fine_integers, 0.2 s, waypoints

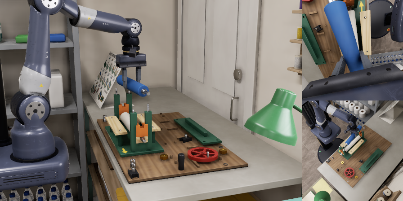R 447 116 1117, 0 1 -100, -99 -13 0, 43. Base. Camera 111 -1284 1415, 28 93 -25, 96 -29 -1
44652,11594,111703,-23622,20629,79,4296,0,0,0

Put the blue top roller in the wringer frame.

43621,9219,108898,-22313,22068,8,3480,1,-7,1
